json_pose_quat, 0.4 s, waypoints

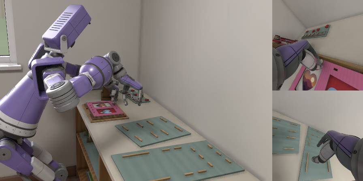R 401 -360 252, 0 0 -100, 94 -34 0, 27, tips 15 18 125, 15 76 126, 6 43 74, -10 40 66. L 488 221 59, 1 0 -100, -66 -75 -1, 14, tips 15 -26 125, 15 -65 126, 7 -44 71, -10 -41 63. Base. Camera -13 -1449 661, 35 89 -29, 93 -35 4
{"right": {"position": [0.401, -0.360, 0.252], "rotation": [0.000, 0.818, 0.576, -0.001], "gripper": 0.027, "thumb": [0.015, 0.018, 0.125], "index": [0.015, 0.076, 0.126], "middle": [0.006, 0.043, 0.074], "ring": [-0.010, 0.040, 0.066]}, "left": {"position": [0.488, 0.221, 0.059], "rotation": [0.004, -0.935, 0.356, -0.006], "gripper": 0.014, "thumb": [0.015, -0.026, 0.125], "index": [0.015, -0.065, 0.126], "middle": [0.007, -0.044, 0.071], "ring": [-0.010, -0.041, 0.063]}, "base": [0.000, 0.000, 0.000]}

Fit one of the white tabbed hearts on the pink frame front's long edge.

{"left": {"position": [0.489, 0.221, 0.056], "rotation": [0.001, -0.933, 0.360, -0.003], "gripper": 0.000, "thumb": [0.016, -0.030, 0.124], "index": [0.015, -0.061, 0.125]}}
